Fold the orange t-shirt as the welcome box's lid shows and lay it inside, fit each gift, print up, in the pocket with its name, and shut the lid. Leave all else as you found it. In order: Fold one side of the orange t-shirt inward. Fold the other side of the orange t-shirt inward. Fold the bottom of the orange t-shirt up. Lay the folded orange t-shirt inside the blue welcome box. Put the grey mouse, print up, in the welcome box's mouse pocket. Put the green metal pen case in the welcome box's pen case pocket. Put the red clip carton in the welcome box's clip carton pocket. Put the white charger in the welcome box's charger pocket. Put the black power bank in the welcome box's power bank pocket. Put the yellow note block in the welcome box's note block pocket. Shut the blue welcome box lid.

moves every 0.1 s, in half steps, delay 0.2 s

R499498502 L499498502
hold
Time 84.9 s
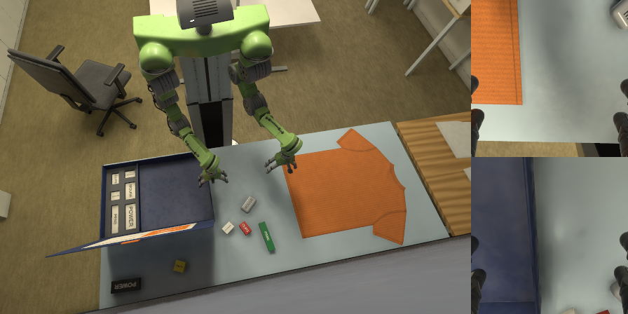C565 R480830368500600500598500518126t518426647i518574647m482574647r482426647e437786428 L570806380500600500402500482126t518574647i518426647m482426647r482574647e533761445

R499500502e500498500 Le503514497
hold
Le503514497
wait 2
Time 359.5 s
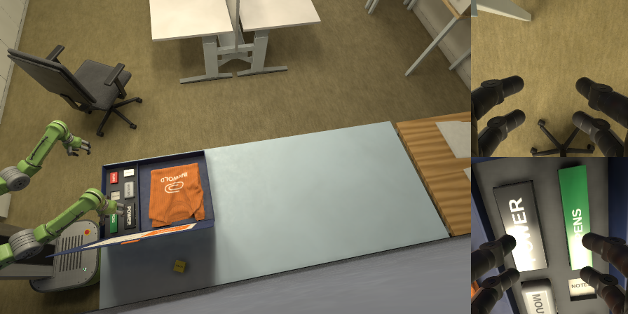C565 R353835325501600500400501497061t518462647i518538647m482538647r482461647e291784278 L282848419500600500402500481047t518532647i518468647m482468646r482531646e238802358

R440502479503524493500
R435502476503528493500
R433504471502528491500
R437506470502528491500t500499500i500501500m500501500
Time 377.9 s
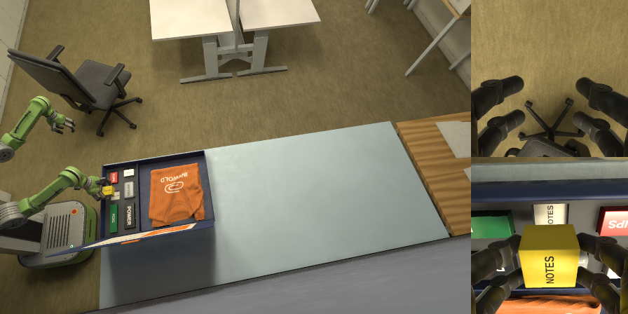C565 R338838355523597504482500598045t518470646i518531646m482530646r482470646e260792312 L249848457500600500402500481047t518532647i518468647m482468646r482531646e205802395

hold
hold
R498504496
R498508496
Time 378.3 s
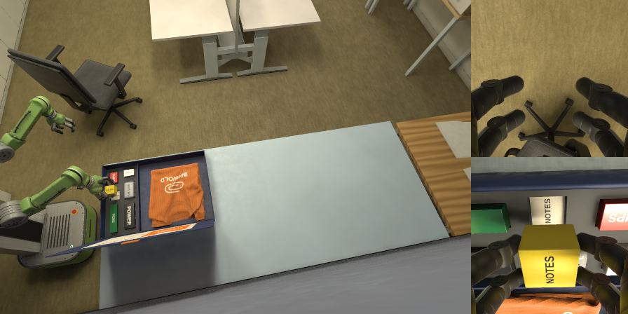C565 R340838356524597504482500598045t518470646i518531646m482530646r482470646e260791312 L249848457500600500402500481047t518532647i518468647m482468646r482531646e205802396

R495514496
R494516495
R491522495
R492526494
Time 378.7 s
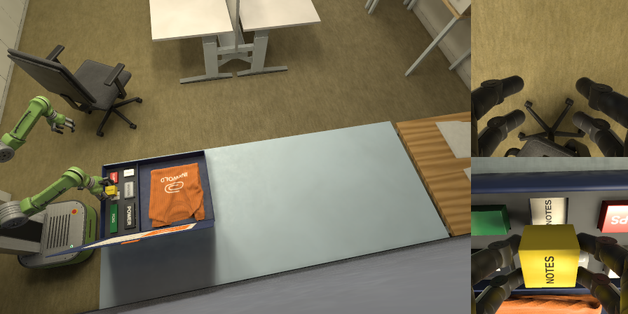C565 R339841355524597504482500598045t518470646i518531646m482530646r482470646e260793311 L249848457500600500402500481047t518532647i518468647m482468646r482531646e205802396

R494528495
R495528496
R494524498
R494520498
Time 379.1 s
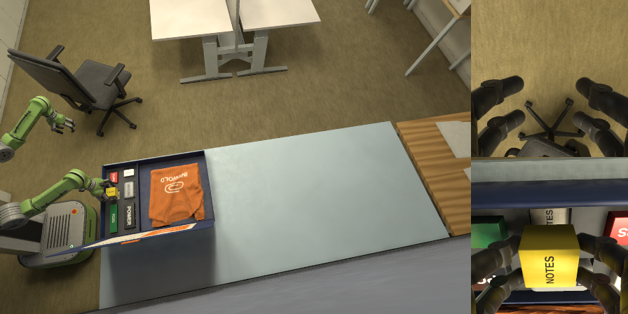C565 R338846355524597504482500598045t518470646i518531646m482530646r482470646e258795310 L249848457500600500402500481047t518532647i518468647m482468646r482531646e205802396

R497516497
R498510499
R498504499
hold
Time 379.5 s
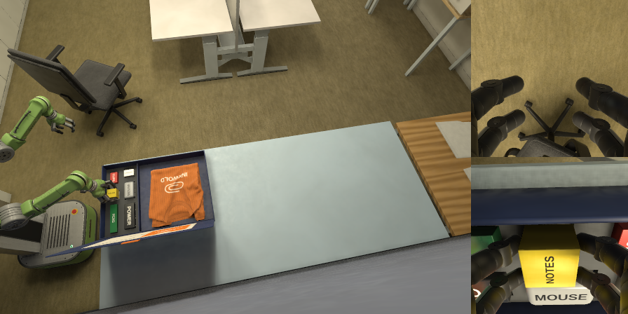C565 R338851355524597504482500598045t518470646i518531646m482530646r482470646e258796310 L249848457500600500402500481047t518532647i518468647m482468646r482531646e205802396

hold
hold
R497500497
R497502497
R497504497
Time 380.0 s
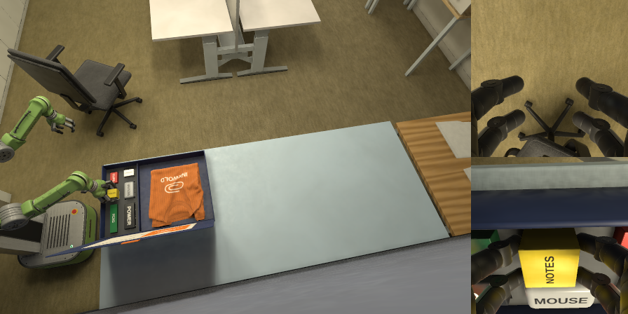C565 R338851355524597504482500598045t518470646i518531646m482530646r482470646e258796310 L249848457500600500402500481047t518532647i518468647m482468646r482531646e205802396

R498506499
R498508499
R498508499
R498506496
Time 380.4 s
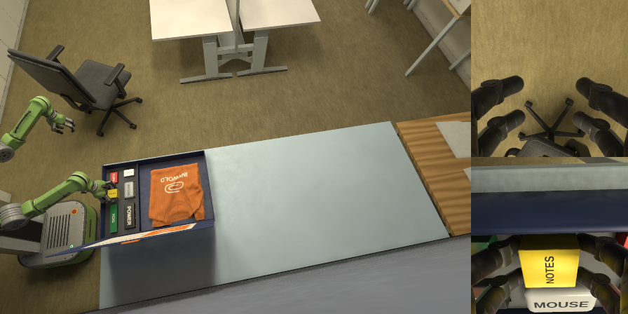C565 R338853355524597504482500598045t518470646i518531646m482530646r482470646e258797310 L249848457500600500402500481047t518532647i518468647m482468646r482531646e205802396

R498506496
hold
hold
R498498499
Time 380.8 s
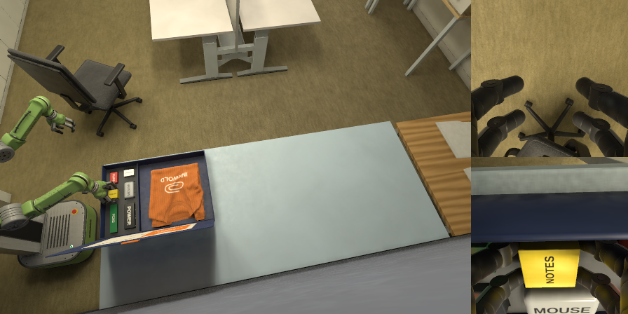C565 R338855354524597504482500598045t518470646i518531646m482530646r482470646e257797310 L249848457500600500402500481047t518532647i518468647m482468646r482531646e205802396

hold
Rt500509498i500487497m500488497r500513497
Rt500503499i500496499m500496499r500504499
R498500499t500499500i500501500m500501500r500499500
Rt500499500i500501500m500501500r500499500
hold
Rt500499500i500501500m500501500r500499500
Rt500496500i500504500m500504500r500496500
Rt500496500i500505500r500496500
Ri500505500m500502500
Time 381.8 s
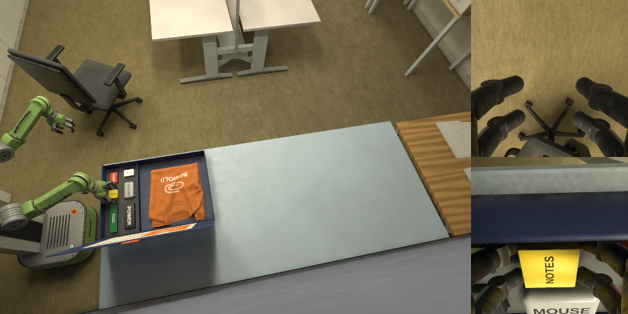C565 R338855355524597504482500598049t518467647i518532646m482533646r482467646e258797310 L249848457500600500402500481047t518532647i518468647m482468646r482531646e205802396

Rt500499500r500499500
Rt500499500i500505500m500501500r500499500
R497498497i500505501
R497494497
R498486499m500501500
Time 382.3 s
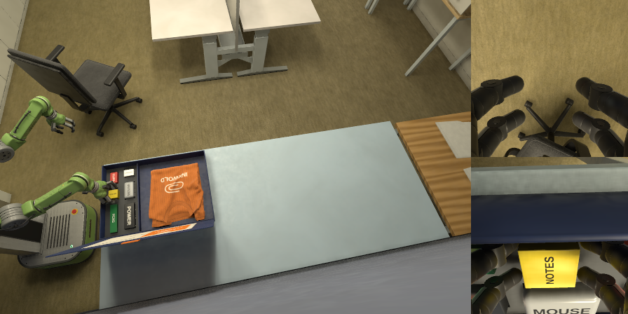C565 R338855355524597505482500598058t518463647i518538646m482536646r482464646e257797310 L249848457500600500402500481047t518532647i518468647m482468646r482531646e205802396

R498478499i500499500
R500466497i500498500
R498458496
R495446496i500497500
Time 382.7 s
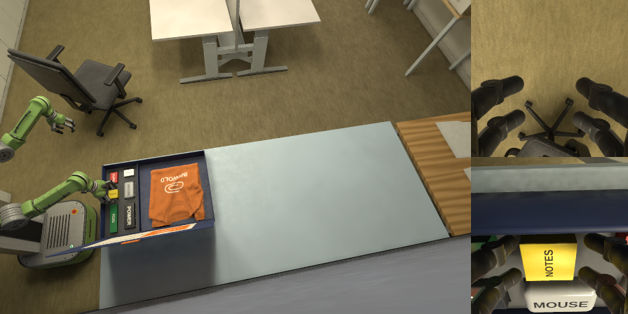C565 R337851355524597504482500598060t518463647i518539647m482536646r482464646e257796310 L249848457500600500402500481047t518532647i518468647m482468646r482531646e205802396

R489442494t500501500m500499500r500501500
R482440491501500498500t500504500i500495499m500495500r500505500
R477444487t500502500i500498500m500498500r500501500
R474448484501500496500t500503500i500495500m500495500r500505500
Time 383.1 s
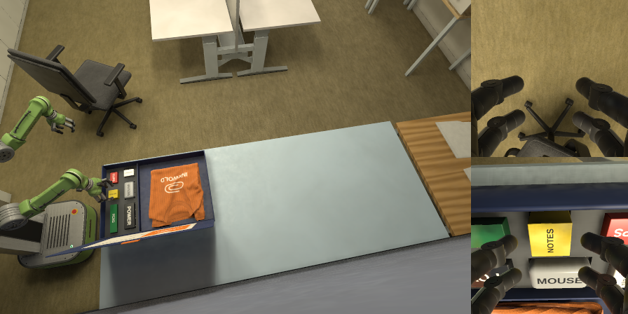C565 R336840354525597505482500598055t518465647i518536647m482535646r482465646e257796310 L249848457500600500402500481047t518532647i518468647m482468646r482531646e205802396

R471450482501500493500t500501500i500499500m500499500r500501500
R466454478501500493500m500501500r500499500
R465456474501500493500m500501500r500499500
R463462473499500494500
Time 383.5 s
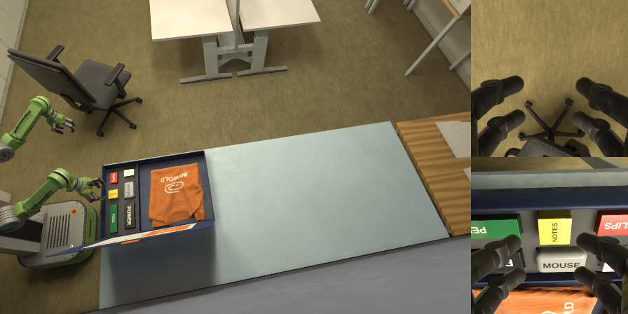C565 R330829350529595506482499598050t518467647i518533647m482533646r482467647e252798307 L249848457500600500402500481047t518532647i518468647m482468646r482531646e205802396

R466468472499500494500
R474476479
R480486484500502497500
R489492491
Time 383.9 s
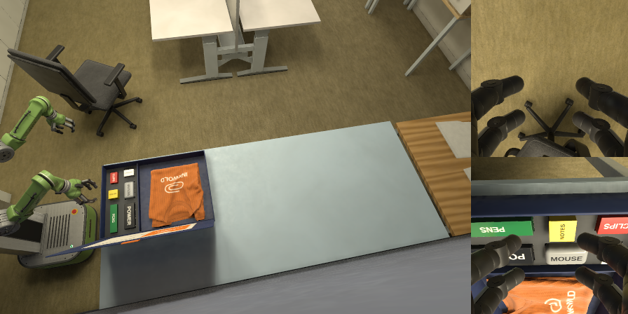C565 R324822345533594507481500598051t518467647i518534646m482533646r482467647e246800304 L249848457500600500402500481047t518532647i518468647m482468646r482531646e205802396

R495498496500500500500
hold
hold
R492492488500502497500t500501500i500499500m500499500r500501500
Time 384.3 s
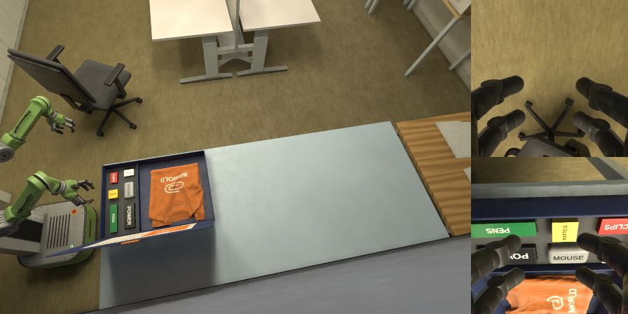C565 R323822344534594506482500598051t518467647i518534646m482533646r482467647e245801303 L249848457500600500402500481047t518532647i518468647m482468646r482531646e205802396

R483484476501502493500t500502500i500498500r500502500
R473476460503504487500t500504499i500495499m500495499r500505499
R466470450503504484500t500502500i500498500m500498500r500502500
R462462439502506478500t500503500i500496500m500496500r500504500
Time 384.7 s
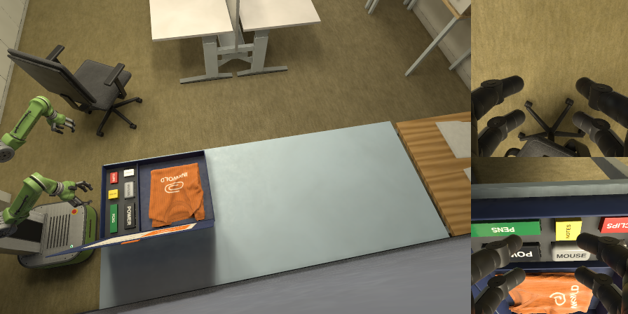C565 R320819340539592507483500599047t518469646i518532646m482532646r482469646e241803300 L249848457500600500402500481047t518532647i518468647m482468646r482531646e205802396

R462456433503506477500t500506499i500492499m500492499r500508499
R467452430502508476500t500501500i500498500m500499500r500502500
R475452429502508476500
R489450432503508477500t500498501i500503501m500503501r500497501
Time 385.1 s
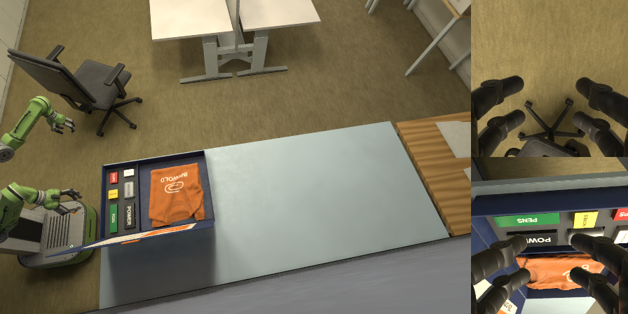C565 R313810327553584507487500599036t518473646i518526646m482526646r482474646e230808292 L249848456500600500402500481047t518532647i518468647m482468646r482531646e205802396

R499448435504510480500i500500501m500500501r500500501
R504442434504510480500t500504499i500494499m500494499r500506499
R506440435504510480500t500502500i500499500m500498500r500501500
R507438434504510480500
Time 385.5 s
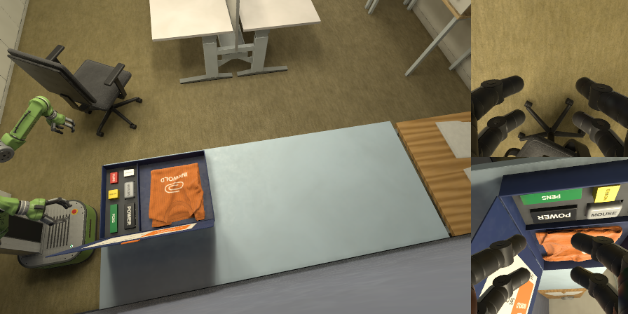C565 R312800315565576506493499600040t518472647i518528647m482528647r482473647e226810288 L249848456500600500402500481047t518532647i518468647m482468646r482531646e205802396

R507438434504510480500i500501500r500499500
R507436434504510480500
R509436432504512480500
R510438434504512480500t500504499i500495499m500495499r500505499
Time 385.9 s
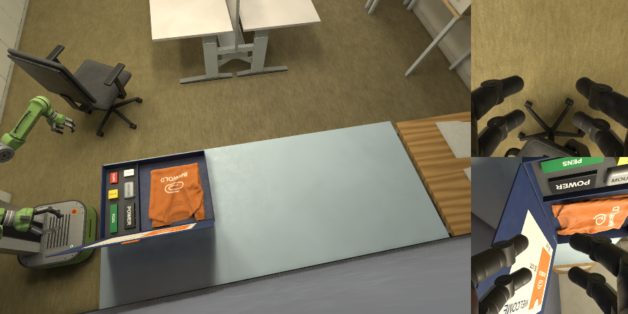C565 R315786300577564503499496600036t518473647i518526646m482526646r482474646e226809284 L249848456500600500402500481047t518532647i518468647m482468646r482531646e205802396

R510440434504510480500t500502500i500499500m500498500r500501500
R511444432504510480500t500503499i500496499m500496499r500504499
R513448430504510480500t500501501i500500501m500499501r500500501
R518456430504512480500t500502500i500498500m500497500r500503500
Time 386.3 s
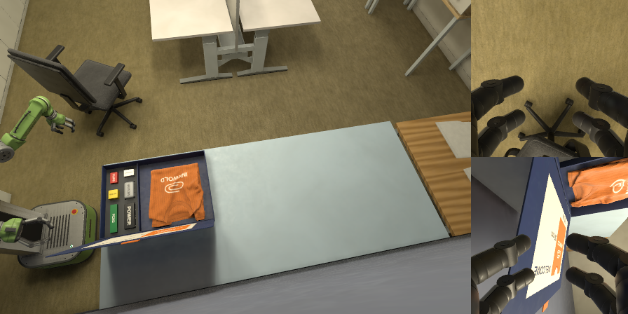C565 R317773286585553499506492600031t518476646i518523646m482523646r482477646e230808281 L249848456500600500402500481047t518532647i518468647m482468646r482531646e205802396

R526460433505512481500t500506499i500492498m500492498r500508498
R535468441504510485500t500501500i500499500m500499500r500501500
R537474451503508487500t500504499i500495499m500495499r500504499
R533482462503508490500t500499501i500503502m500503502r500497502
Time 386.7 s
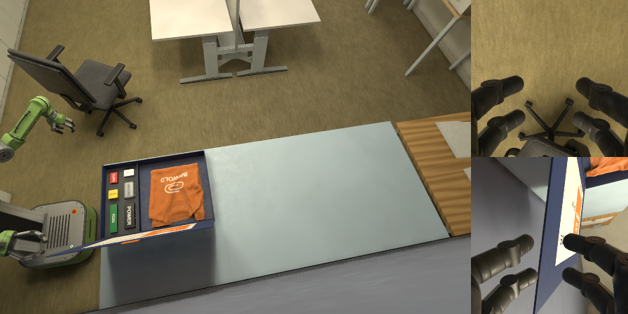C565 R322765274590543495511488599023t518480646i518519645m482518645r482482645e234809278 L249848456500600500402500481047t518532647i518468647m482468646r482531646e205802396

R523488472502506491500i500502501m500502501
R510494485m500503501
Rr500499500
hold
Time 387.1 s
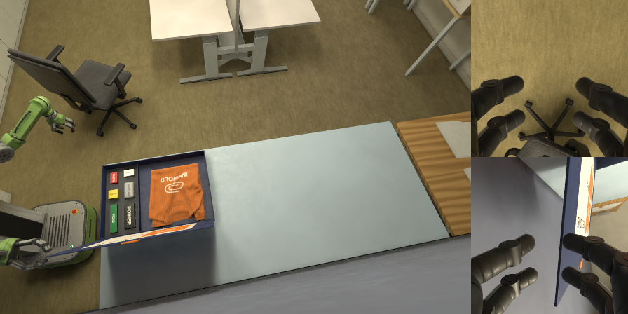C565 R329762267592537491515486598025t518479647i518520646m482520647r482480647e239808275 L249848456500600500402500481047t518532647i518468647m482468646r482531646e205802396

hold
R498498499
hold
R501498498
R506500499
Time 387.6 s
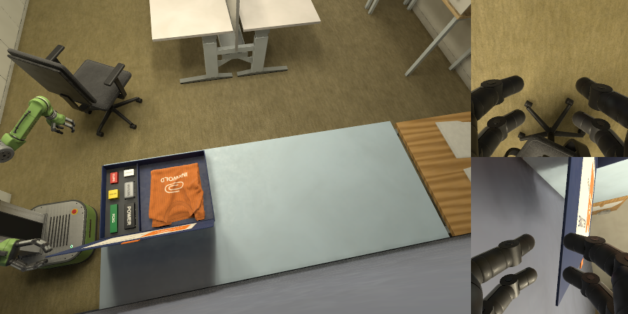C565 R329761267593537491515486598026t518479647i518521646m482521647r482479647e239808275 L249848456500600500402500481047t518532647i518468647m482468646r482531646e205802396

R514500501t500501500i500499500m500499500r500501500
R522500505
R529498505t500502500i500498500m500498500r500502500
R535500505t500505498i500493498m500493498r500507498
